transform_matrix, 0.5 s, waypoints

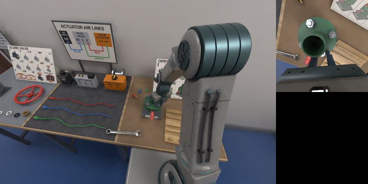R 445 89 132, 0 0 -100, 51 -86 0, 27. Base. Camera 1 161 741, 65 10 -75, 14 -99 0
matrix: 0.861 0.508 -0.002 0.445 0.508 -0.861 0.003 0.089 0.000 -0.003 -1.000 0.132; gripper: 0.027
base: 0.000 0.000 0.000

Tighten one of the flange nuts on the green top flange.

matrix: 0.861 0.508 -0.002 0.444 0.508 -0.861 0.003 0.089 0.000 -0.003 -1.000 0.130
